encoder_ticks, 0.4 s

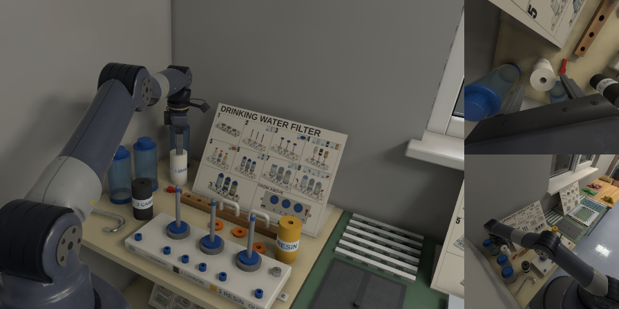R joints -17 70 26 0 84 67, 693 196 135, -1 0 -100, -76 -65 1, 74. Torso joints 465. Base. Camera -217 -490 686, 79 42 -45, 50 -87 6
1852,2842,2348,2047,3005,2808,74,465,0,0,2048

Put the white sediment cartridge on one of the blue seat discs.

1853,2840,2368,2047,2987,2808,75,465,0,0,2048
